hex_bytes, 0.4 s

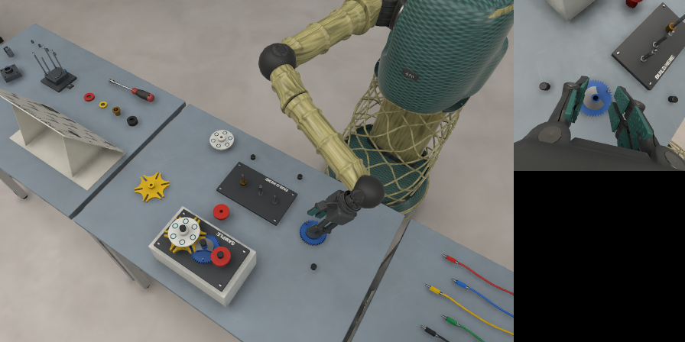R 180 1088 513, -46 89 5, 10 -1 100, 46. Camera 1173, 0 84 54, 100 0 0

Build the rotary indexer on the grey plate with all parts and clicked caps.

7AA7E293C800800801975
